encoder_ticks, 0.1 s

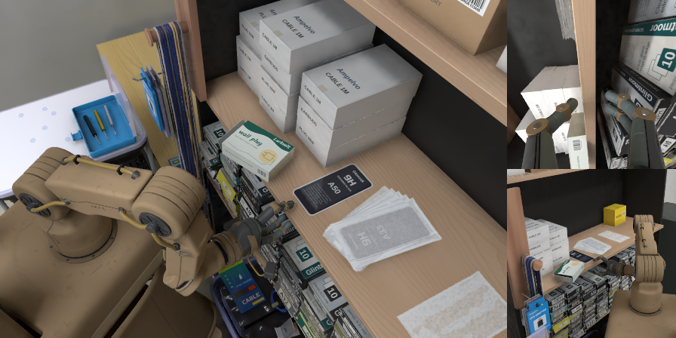R joints 83 64 127 86 106 -43, 293 -293 330, 92 -37 -13, -12 5 -99, 36, tips 0 -25 122, 10 25 123, -10 25 123. Torso joints 378. Camera -132 -469 1029, 54 32 -78, 51 -86 0
2992,2774,3488,3029,3257,1560,36,0,-25,122,10,25,123,-10,25,123,378

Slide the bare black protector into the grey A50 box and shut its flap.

2894,2774,3443,3158,3242,1615,36,0,-26,122,10,25,123,-10,25,123,378
